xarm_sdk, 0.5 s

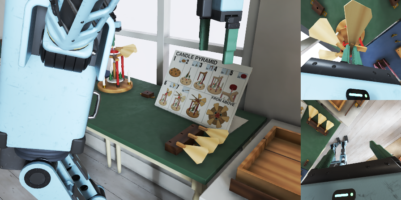R 352 -320 456, 0 0 -100, 0 -100 0, 110. L 230 651 267, 1 3 -100, -92 40 0, 9. Base. Camera 57 -886 613, 23 88 -41, 97 -25 0
right.set_servo_cartesian([352.0, -320.2, 456.1, -180.0, 0.0, -0.1])
right.set_gripper_position(850)
left.set_servo_cartesian([229.9, 651.4, 266.6, -179.9, 1.9, -113.4])
left.set_gripper_position(68)
base.move(0.0, 0.0, 0.0)

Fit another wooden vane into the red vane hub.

right.set_servo_cartesian([351.9, -320.3, 456.1, -180.0, 0.0, -0.1])
left.set_servo_cartesian([230.2, 650.6, 262.0, -180.1, 1.8, -113.5])
left.set_gripper_position(0)
base.move(-0.2, 0.1, 0.0)
